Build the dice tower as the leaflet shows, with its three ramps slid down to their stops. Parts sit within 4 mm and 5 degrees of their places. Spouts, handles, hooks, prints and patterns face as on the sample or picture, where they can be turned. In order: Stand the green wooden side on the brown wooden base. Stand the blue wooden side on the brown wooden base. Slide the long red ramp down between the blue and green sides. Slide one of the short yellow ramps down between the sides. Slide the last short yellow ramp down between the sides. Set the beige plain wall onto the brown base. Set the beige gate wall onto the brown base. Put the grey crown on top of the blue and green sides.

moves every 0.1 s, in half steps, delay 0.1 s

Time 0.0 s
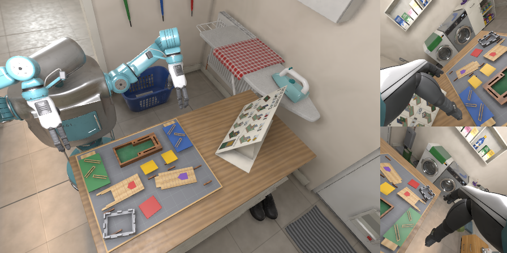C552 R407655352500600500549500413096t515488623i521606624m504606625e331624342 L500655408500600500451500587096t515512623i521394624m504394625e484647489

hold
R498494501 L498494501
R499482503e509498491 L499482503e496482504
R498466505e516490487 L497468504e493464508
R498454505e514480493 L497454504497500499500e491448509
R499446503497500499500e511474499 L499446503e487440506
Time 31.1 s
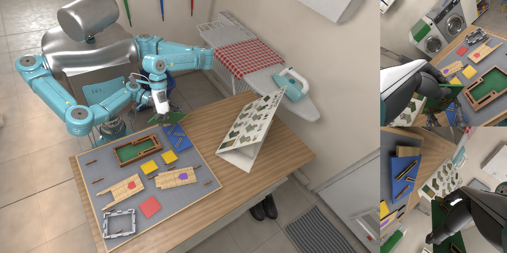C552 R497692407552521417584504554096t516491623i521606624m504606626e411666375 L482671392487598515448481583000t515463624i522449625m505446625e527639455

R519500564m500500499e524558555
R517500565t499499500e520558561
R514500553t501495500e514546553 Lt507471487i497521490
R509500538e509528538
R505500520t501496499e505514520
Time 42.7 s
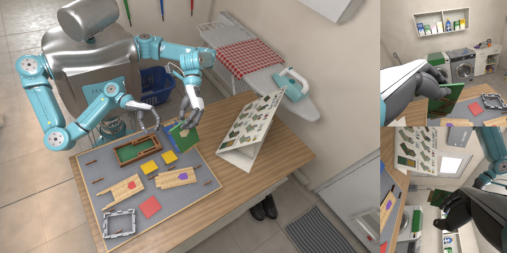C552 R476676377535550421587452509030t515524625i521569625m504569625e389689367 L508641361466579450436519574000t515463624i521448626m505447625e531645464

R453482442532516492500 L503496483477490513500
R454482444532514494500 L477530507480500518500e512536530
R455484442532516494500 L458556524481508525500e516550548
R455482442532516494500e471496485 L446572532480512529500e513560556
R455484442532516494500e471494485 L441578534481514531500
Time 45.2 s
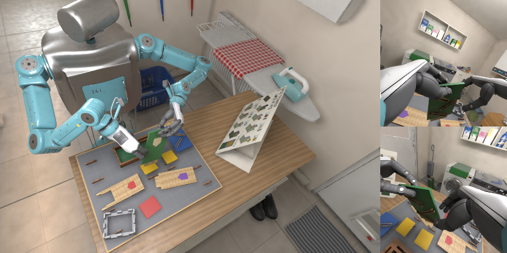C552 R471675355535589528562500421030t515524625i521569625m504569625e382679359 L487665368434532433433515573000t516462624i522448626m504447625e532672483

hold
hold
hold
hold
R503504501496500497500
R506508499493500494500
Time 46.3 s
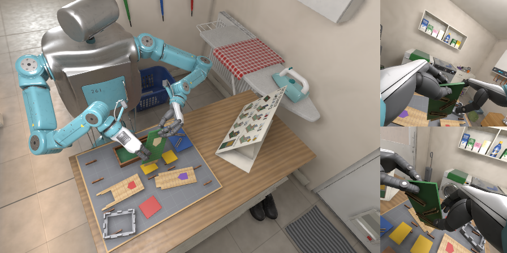C552 R474679355541589519561488422030t515524625i521569625m504569625e381684360 L487665368434532433433515573000t516462624i522448626m504447625e532672483

R511522504
R508516503
R504510503
R501504502
hold
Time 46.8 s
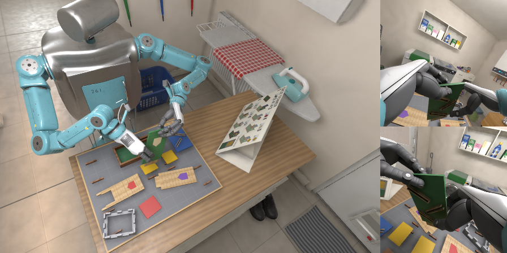C552 R476684356542589518561487422030t515524625i521569625m504569625e381687362 L487665368434532433433515573000t516462624i522448626m504447625e532672483

hold
Rt500506500i500495500m500495500
hold
Rt500506500i500494500
Rt500505500i500494500m500495500
Rt500505500i500494500m500495500
Rt500505500i500494500m500495500
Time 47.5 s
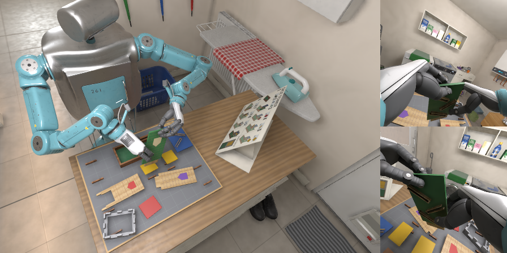C552 R476684356542589518561487422017t516531625i521562626m504564625e381687362 L487665368434532433433515573000t516462624i522448626m504447625e532672483

Rt500505500i500494500m500495500
Rt499505500i500494500m500495500
Rt499505500i500494500m500495500
Rt500502500i500498499m500495500
Rt500500499m500495500
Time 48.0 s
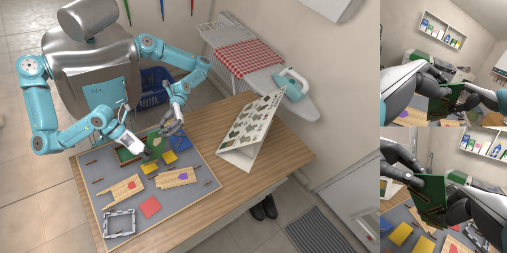C552 R476684356542589518561487422004t515537625i521555626m504556625e381687362 L487665368434532433433515573000t516463624i522448626m504447625e532672483

Rt501509497i500493498m500498499
Rt502521492i499486495m500496497
Rt503530487i498480492m501493495
Rt503531486i498479490m501491495
hold
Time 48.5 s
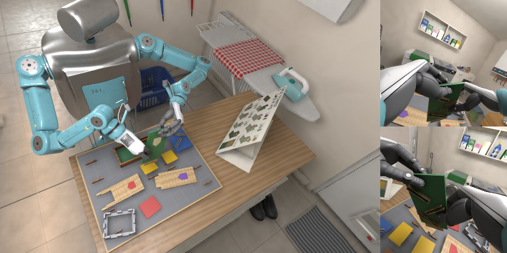C552 R476683356542589518561487422001t515538624i522553626m504554625e381687362 L487665368434532433433515573000t516462624i522448626m504447625e532672483

hold
hold
Lt503485495i498510496m500504498
Lt499500500i500501500m500501500
Lt500501500i500499500m500499500
Lt500501500i500498500m500498500
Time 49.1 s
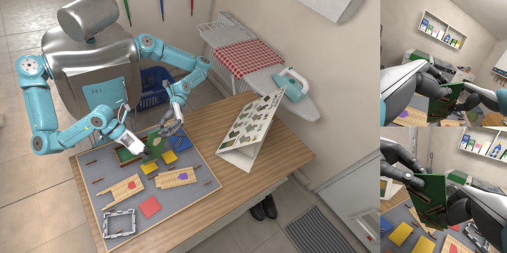C552 R476684356542589518561487422000t515538624i521553626m505554625e381687362 L487665368434532433433515573002t516464625i522447626m504447625e532672483

Lt500501499i500498499m500497499
Lt500502500i500497500m500497500
Lt500508499i500489499m500491500
Lt500511500i499486500m500487501
Lt499508500i499489500m500489500
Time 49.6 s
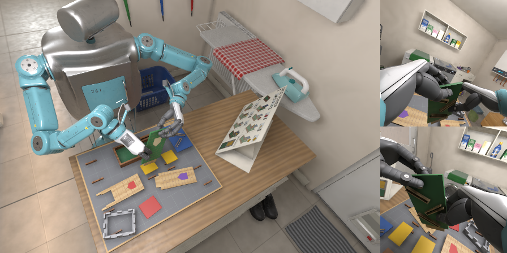C552 R476684356542589518561487422000t515538625i521553626m505554625e381687362 L487665368434532433433515573010t516467625i522442626m504443625e532672483

Lt499504500
Lt499500500
hold
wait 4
L500500500503498496500
L498498501507498492500
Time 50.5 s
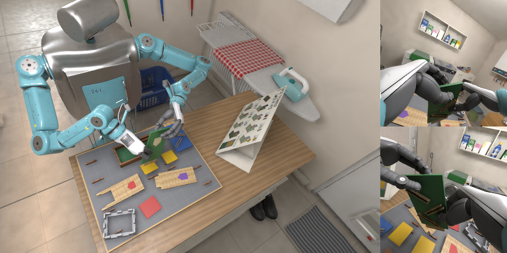C552 R476684356542589518561487422000t515538625i521553626m505554625e381687362 L487665368434532433433515573028t515475624i521432626m504432625e532672483

L497496499514498487500
L497494499519498480500
L497494499524498476500
L497494499526496475500
L497494499528496474500
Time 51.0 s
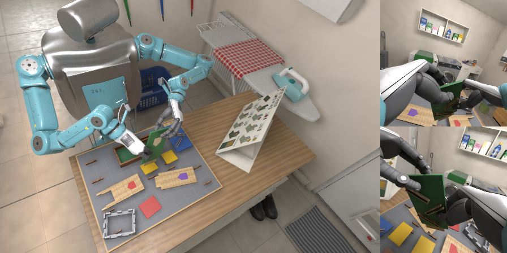C552 R476684356542589518561487422000t515538625i521553626m505554625e381687362 L487664368441550437434514574028t515475624i521432626m504432625e533666478

L496494500528496474500e498456457
L496494500527496472500
L496494500527496472500
L495496498526498475500
Rt505530486 L495496498526498475500
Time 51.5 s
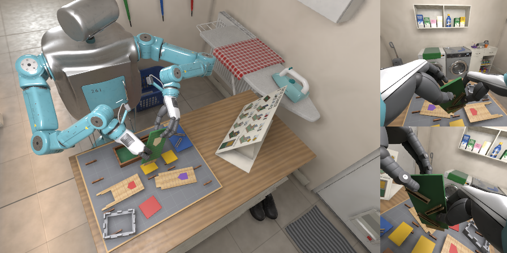C552 R476684356542589518561487422000t515538625i521553626m505554625e381687362 L487664369459577451434512574028t515475624i521432626m504432625e532655467

L497496499526496475500
R500500500 L497494499522496476500
L496496497516498482500
L497498499510498489500
hold
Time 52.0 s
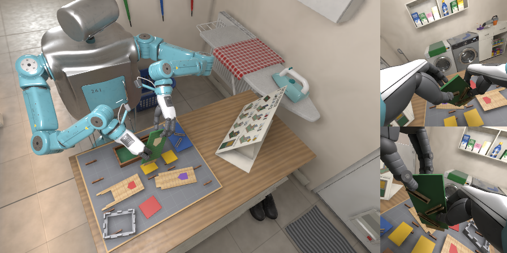C552 R476684356542589518561487422000t515538625i521553626m505554625e381687362 L487664369478592468435511575028t515475624i521432626m504432625e528647455

hold
hold
Lt500495500i500506500m500505500
hold
Lt500495500i500506500m500505500
Lt500496500i500506500m500505500
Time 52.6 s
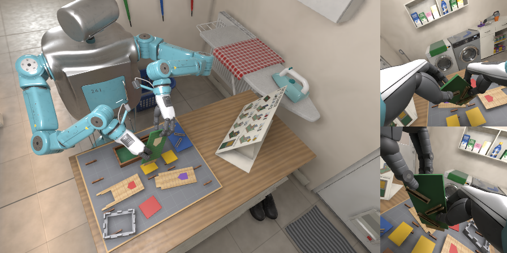C552 R476684356542589518561487422000t515538625i521553626m505554625e381687362 L487663369480593469435511575021t515471624i522436626m504435625e527646454

Lt500496500i500506500m500505500
Lt500496500i500506500m500505500
Lt500496500i500507500m500505500
Lt500496500i500507500m500505500
Lt500495500m500505500
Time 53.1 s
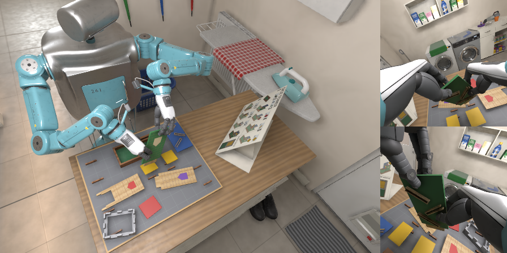C552 R476684356542589518561487422000t515538625i521553626m505554625e381687362 L487663369480593469435511575008t515466624i522444626m504442625e527646454

Lt500497500i499503499m500505500
Lt500494498i499507497m500501499
Lt502484493i498514494m500504497
Lt503474488i498520491m500507495
Lt503472487i498521490m501508495
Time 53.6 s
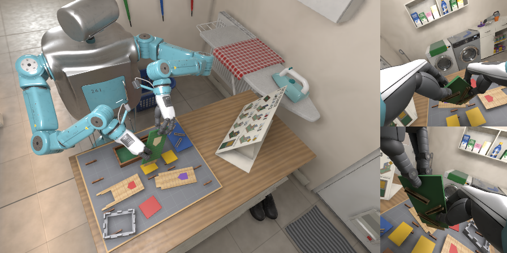C552 R476684356542589518561487422000t515538625i521553626m505554625e381687362 L487663369480593469435511575001t515463624i521447626m504446625e527646454

Lm501507496
L500500500
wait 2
Rt502516495i499490496m500495498
Rt500499500i500499500m500499500
Ri500501500m500501500
Rt500499500i500502500m500502500
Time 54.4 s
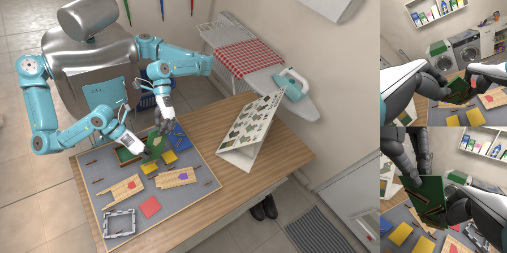C552 R476684356542589518561487422002t515537625i521553626m505554625e381687362 L487664369480593469435511575000t515462624i521448626m505447624e527646454

Rt500499500i500503500m500503500
Rt500498500i500503500m500503500
Rt500493499i500511500m500508500
Rt500489499i500512500m500509500
Ri500509499
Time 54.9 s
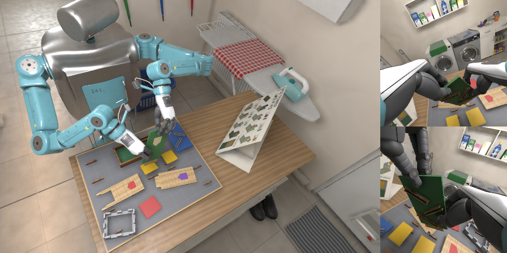C552 R476684356542589518561487422011t515533625i521558626m505559625e381687362 L487664369480593469435511575000t515462624i521448626m505447624e527646454

Rt500496500
Rt500501500
Rt500503500
hold
hold
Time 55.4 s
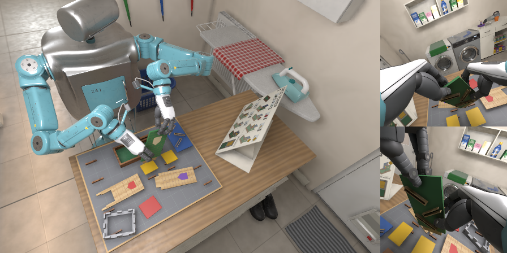C552 R476684356542589518561487422026t515526624i521567625m505566625e381687362 L487664369480593469435511575000t515462624i521448626m505446624e527646454

R499496498
R495490498
R491480495
R486470493
R481460493500498500500
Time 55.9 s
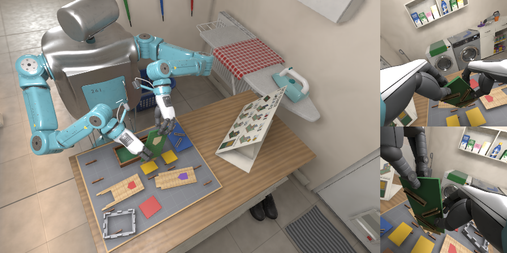C552 R475682356542589518561487422025t515527624i521567625m505566625e381686361 L487664369480593469435511575000t515462624i521448626m505446624e527646454

R480452494502496499500
R480442494504490498500 L496504506504500500500
R480430496505482496500 L491508513511500499500e499488498
R479420497506474495500 L483516526517500499500
R477414498506468495500 L477522540525500497500
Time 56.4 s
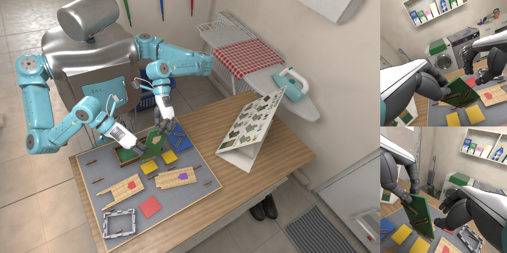C552 R470667354542588523566487426024t515527624i521567625m505566625e380679358 L486665370480594473435508575000t515462624i521448626m505446625e527645454

R478418499507468492500 L471528547530500497500
R478432504508468489500 L468528546531502495500
R478464510508470485500 L469526537526506490500
R478502515509474481500 L471522523517512485500
R477536522511476477500 L474518510509518482500
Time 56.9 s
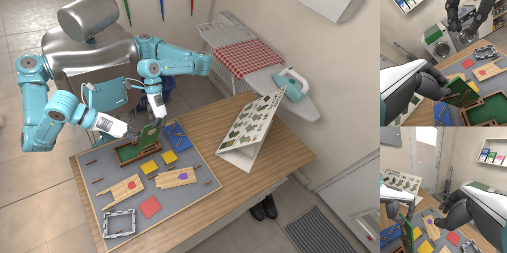C552 R464649356540582541584485447024t515527624i521567625m505566625e380671355 L479672382485599496436493576000t515462624i521448626m505446625e524642449

R477558526512478474500 L477516502505520482500
R478568528512480474500 L481516498499518485500
R481566525510482475500 L488518497499512489500
R485552520509484481500 L495518498499508494500
R490536516505490487500 L497514499t505474488
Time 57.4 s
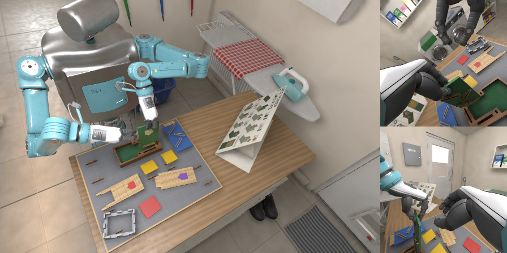C552 R458662363548567556587469462024t515527624i521567625m505566625e371693362 L474677383499600501447498585000t515462624i521448626m505446625e521642444

R495520509503494492500 L500508500
R497508504 L500504500
hold
hold
hold
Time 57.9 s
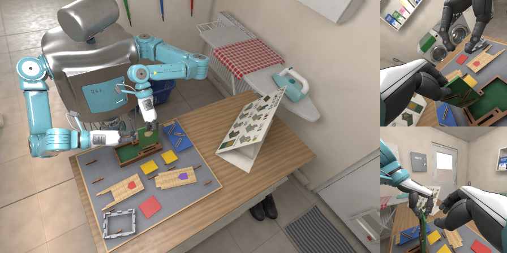C552 R457667365549562561587464466024t515527624i521567625m505566625e369700366 L474679383500600501449499586000t515462624i521448626m505446625e521643444

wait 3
L500498500497498499500
L498498501496496500500
L499500503493494499500
L499500503491494495500
L499500503492494497500
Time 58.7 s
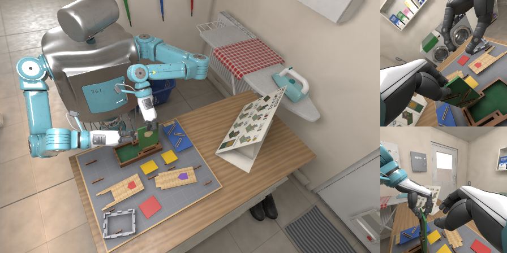C552 R457667365549562561587464466024t515527624i521567625m505566625e369699366 L474679383501600497446503584000t515462624i521448626m505446625e521643444

L498498501495496498500
L501500502497498499500
L500500500
hold
hold
hold
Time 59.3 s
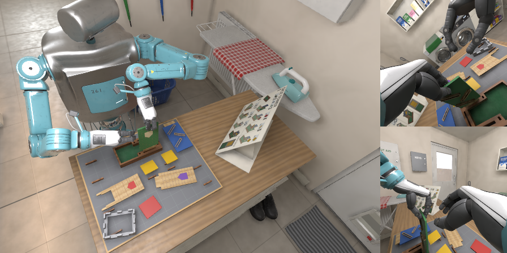C552 R457667365549562561587464466024t515527624i521567625m505566625e369699366 L473679383502600493444507583000t515462624i521448626m505446625e521643444

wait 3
L500502500499500498500
hold
L501504502
L501506502
L500508500e501498502
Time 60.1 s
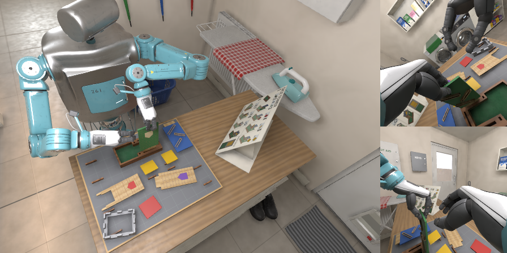C552 R457667365549562561587464466024t515527624i521567625m505566625e369699366 L474679384503600493444507583000t515462624i521448626m505446625e521643444

L499510498
L500508500
L500508500
L500510500
hold
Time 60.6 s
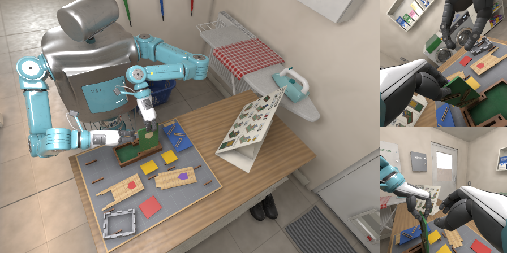C552 R457667365549562561587464466024t515527624i521567625m505566625e369699366 L474681383503600493444508583000t515462624i521448626m505446625e521643444

hold
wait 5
L500506500
L500510500
L500516500
L500520500
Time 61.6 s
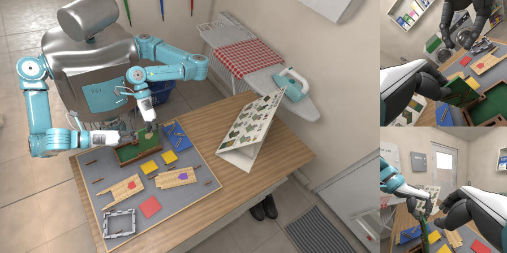C552 R457667365549562561587464466024t515527624i521567625m505566625e369699366 L473682383503600493444508583000t515462624i521448626m505446624e521644444

L500526500
L501530502
L503530501
L502528499
L500522500
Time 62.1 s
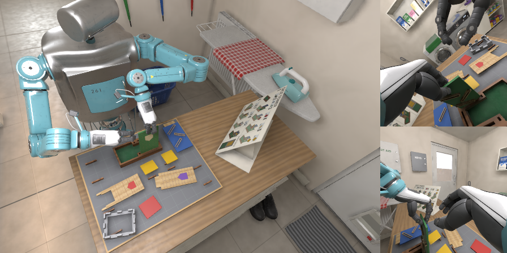C552 R457667365549562561587464466024t515527624i521567625m505566625e369699366 L474685383503600492444508583000t515462623i521448626m505446624e522646444

hold
L501512502t503474488i498521490m500508496
L501508502
L501504502
L501502502
L500502500
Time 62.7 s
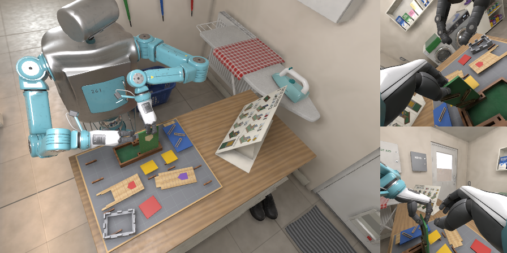C552 R457667365549562561587464466024t515527624i521567625m505566625e369699366 L474685383503600493444508583000t515462623i521448626m504446624e522646444

hold
hold
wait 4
R503502501500496500500 Lt502487495i499511496m500504498
R503502501500490496500 Lt501500500i500501500m500501500
R504502503500484491500 L501500502t500501500i500499500m500499500
